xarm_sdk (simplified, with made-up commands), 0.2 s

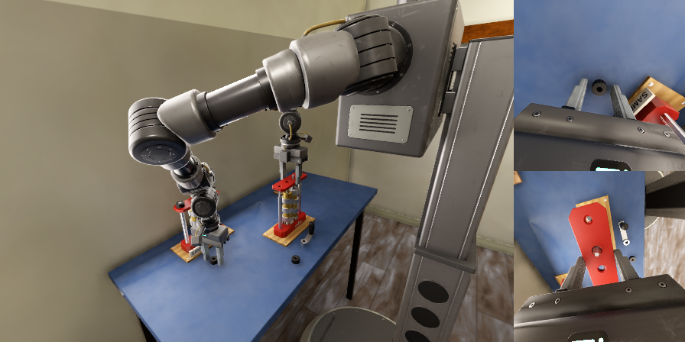R 342 40 210, -1 0 -100, -100 1 1, 52. L 437 349 16, 0 0 -100, 97 26 0, 44. Base. Camera -82 706 553, 61 -70 -37, -76 -64 -5
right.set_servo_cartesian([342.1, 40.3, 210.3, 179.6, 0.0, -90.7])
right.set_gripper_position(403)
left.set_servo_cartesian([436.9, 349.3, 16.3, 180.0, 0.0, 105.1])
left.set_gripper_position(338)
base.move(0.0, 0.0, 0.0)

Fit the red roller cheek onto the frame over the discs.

right.set_servo_cartesian([342.2, 40.6, 200.2, 179.7, 0.1, -90.7])
right.set_gripper_position(320)
left.set_servo_cartesian([436.9, 349.3, 16.1, 180.0, 0.0, 105.1])
base.move(-0.1, 0.0, 0.0)
